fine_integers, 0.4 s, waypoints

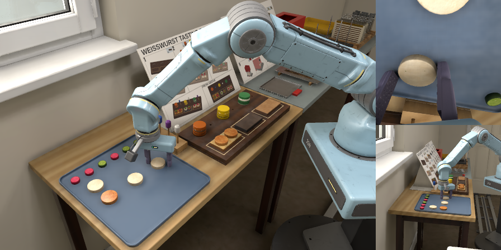R 675 -11 20, 0 0 -100, 97 -23 0, 54. Camera 586 703 647, -3 -82 -57, -100 3 0
67496,-1097,1972,-24580,-19501,-36,5370

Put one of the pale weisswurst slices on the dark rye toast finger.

67511,-1081,1975,-24582,-19505,-55,4569
